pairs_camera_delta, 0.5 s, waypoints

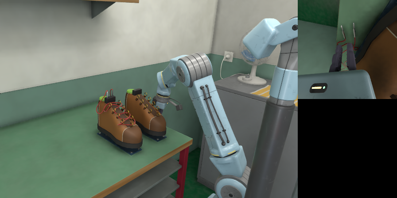R 49 86 1221, -16 91 38, -32 32 -89, 13. Base. Camera 563, 5 -93 -36

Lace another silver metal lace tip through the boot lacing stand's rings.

position x=-3 y=+34 z=+18 rotation rx=+0.0 ry=+3.1 rz=+0.7 | base forward=+0 left=+0 turn_left=+0.0
